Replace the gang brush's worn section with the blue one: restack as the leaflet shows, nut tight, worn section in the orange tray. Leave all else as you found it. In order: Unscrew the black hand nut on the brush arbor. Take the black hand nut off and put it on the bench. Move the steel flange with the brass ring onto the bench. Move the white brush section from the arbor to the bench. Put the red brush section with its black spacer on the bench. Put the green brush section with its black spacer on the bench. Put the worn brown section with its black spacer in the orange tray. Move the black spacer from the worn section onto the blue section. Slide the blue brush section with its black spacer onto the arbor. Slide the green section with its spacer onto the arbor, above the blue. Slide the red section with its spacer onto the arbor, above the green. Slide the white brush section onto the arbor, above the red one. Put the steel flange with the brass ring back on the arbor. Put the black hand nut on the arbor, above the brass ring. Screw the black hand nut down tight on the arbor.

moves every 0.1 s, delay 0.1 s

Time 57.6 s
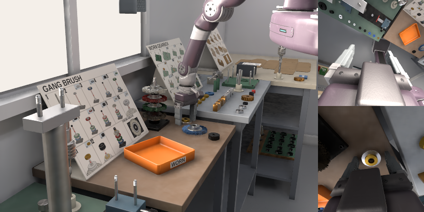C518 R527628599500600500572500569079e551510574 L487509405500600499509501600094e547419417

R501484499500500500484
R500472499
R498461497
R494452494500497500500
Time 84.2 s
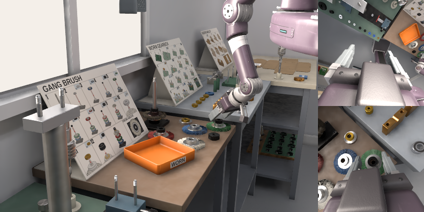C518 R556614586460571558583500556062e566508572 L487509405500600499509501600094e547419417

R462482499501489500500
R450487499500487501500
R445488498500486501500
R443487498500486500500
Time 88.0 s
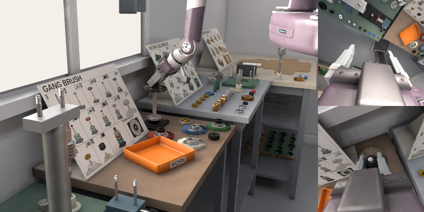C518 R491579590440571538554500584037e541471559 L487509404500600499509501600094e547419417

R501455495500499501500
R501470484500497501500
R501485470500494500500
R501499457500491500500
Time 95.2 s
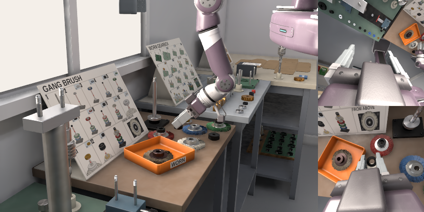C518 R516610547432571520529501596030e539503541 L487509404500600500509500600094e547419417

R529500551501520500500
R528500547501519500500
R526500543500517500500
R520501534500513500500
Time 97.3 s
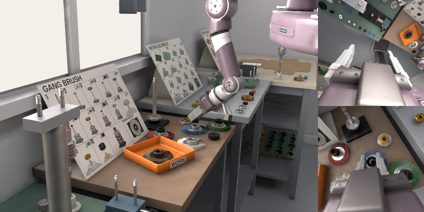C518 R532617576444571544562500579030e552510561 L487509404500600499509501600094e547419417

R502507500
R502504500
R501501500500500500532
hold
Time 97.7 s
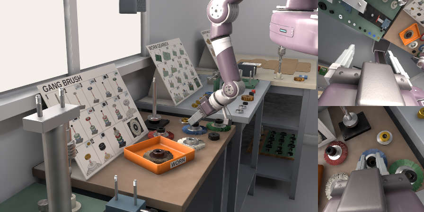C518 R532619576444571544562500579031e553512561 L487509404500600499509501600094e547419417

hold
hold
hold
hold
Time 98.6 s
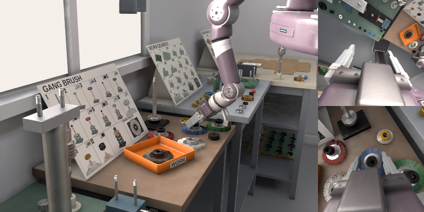C518 R532622576444571544562500579062e553514560 L487509404500600499509501600094e547419417

hold
R501499500
R501499500500500500460
R501499500500500500460
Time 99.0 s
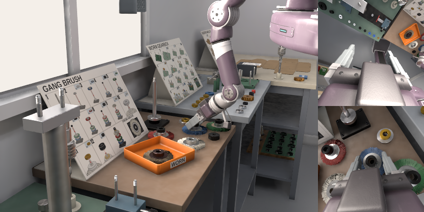C518 R532623576444571544562500579054e553514560 L487509404500600499509501600094e547419417

R501499500500500500460
R501500500500500500490
R500500499500500500490
R500500499500500500490
hold
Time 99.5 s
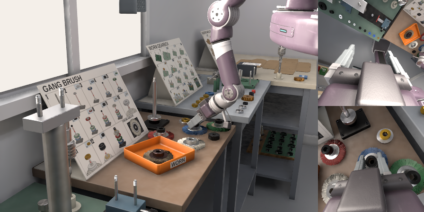C518 R532623576444571544562500579037e553514560 L487509404500600499509501600094e547419417

R501500500
hold
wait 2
R501493500
R501485500
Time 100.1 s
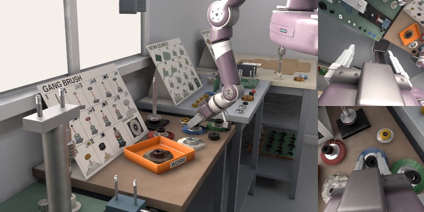C518 R532622576445571544562500579037e553514560 L487509404500600499509501600094e547419417

R500470501
R500458500
R500448500
R500445500
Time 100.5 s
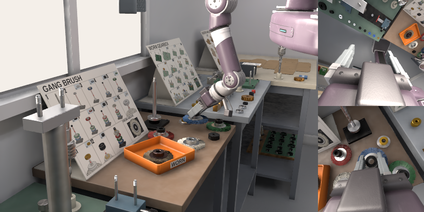C518 R532606576445571543562500579037e551498562 L487509404500600499509501600094e547419417

R500443501501501501500
R500443501
R500444501
R499447501
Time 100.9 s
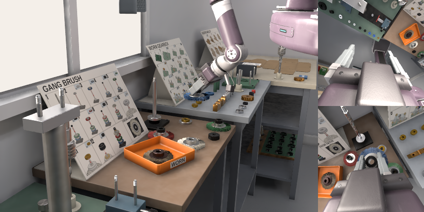C518 R532583576445571544563500578037e550475562 L487509404500600499509501600094e547419417

R496457502
R492469504500499501500
R486480506500498501500
R479486508500498500500
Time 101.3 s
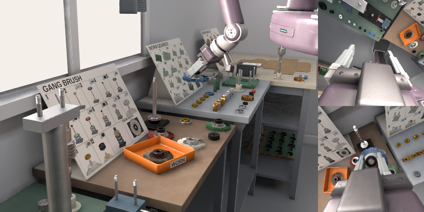C518 R529569577444571543562501579037e552460560 L487509404500600499509501600094e547419417

R469492511500497500500
R462496514500496500500
R459498515500496500500
R457497516501497500500
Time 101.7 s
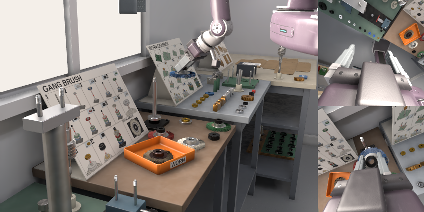C518 R513567583442571540558500582037e549457558 L487509404500600499509501600094e547419417

R458497515500497501500
R459497514500497501500
R467498512
R475499510500499500500
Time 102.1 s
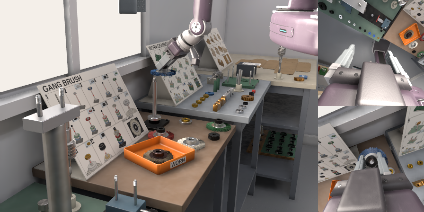C518 R496567589441571539555500584037e544459558 L487509404500600499509501600094e547419417

R485501506
R493502502
R499501500
hold
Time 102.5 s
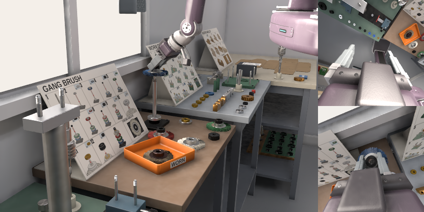C518 R491569591441571538554500584037e543461558 L487509404500600499509501600094e547419417

hold
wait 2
R500502500
R500506500500499500500
R500508499
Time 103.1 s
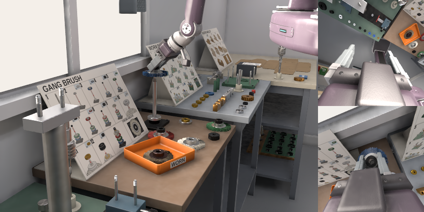C518 R491570591441571538554500584037e543463558 L487509404500600499509501600094e547419417

R501510499
R501510499
R501510500
R501510500
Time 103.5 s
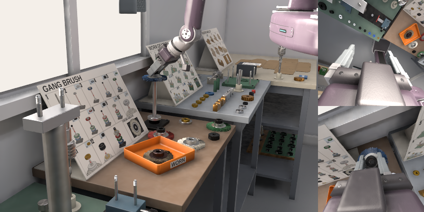C518 R491575591440571538554500584037e542467559 L487509404500600499509501600094e547419417

R501511500
R501514499
R501518499501500501500
R501526500
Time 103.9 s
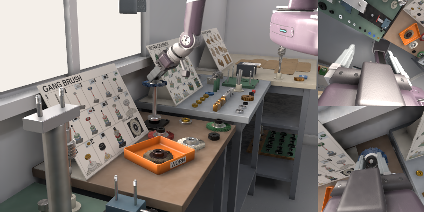C518 R491582591440571538554500584037e540474559 L487509404500600499509501600094e547419417

R501533500
R501537500
R501537500
R501537500
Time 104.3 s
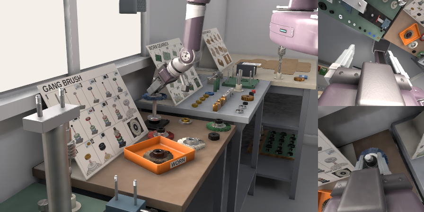C518 R491597591440571538554500584037e539489560 L487509404500600499509501600094e547419417

R501535499
R501528499
R501520499
R501514499
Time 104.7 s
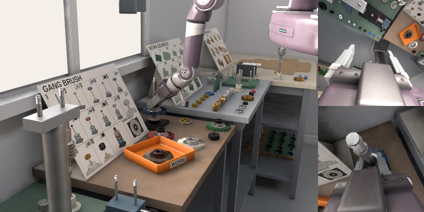C518 R491610591440570538554500584037e540502559 L487509405500600499509501600094e547419417

R501509499
R501504500
hold
hold
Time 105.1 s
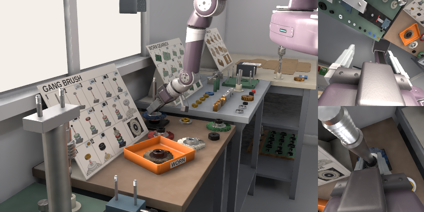C518 R491613591440570538553500584037e541505559 L487509404500600499509501600094e547419417

hold
R501500499500500499525
hold
hold
R501499500
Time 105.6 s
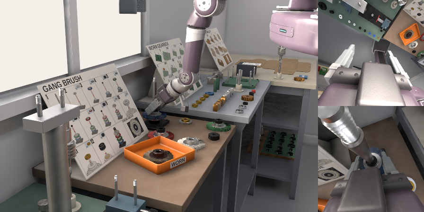C518 R491613590440571538553500585062e541505559 L487509404500600499509501600094e547419417

hold
hold
R502493499
R504487498
R512479493
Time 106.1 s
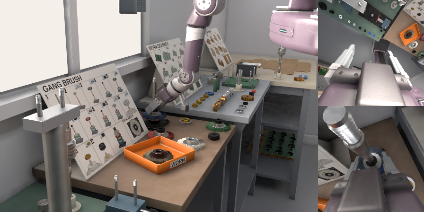C518 R492611590440571538553500584062e540502559 L487509404500600499509501600094e547419417

R522476487
R533478486500502500500
R540485489500503500500
R546495494500505500500
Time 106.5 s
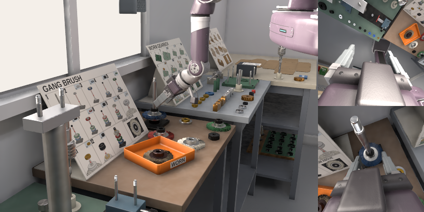C518 R504602585441571539555500583062e542492560 L487509404500600499509501600094e547419417

R550504499500507501500
R553508501500509501500
R555509501500510500500e518514513
R556509501500512500500e519516515
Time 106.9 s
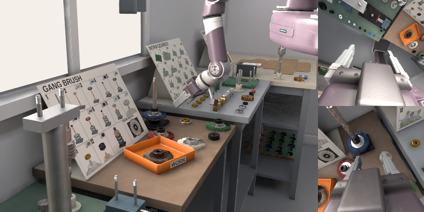C518 R526604585446571546565500576062e550495565 L487509404500600499509501600094e547419417

R555508501501512500500
R554508501501513500500
R552508501500513500500
R543509501500512500500
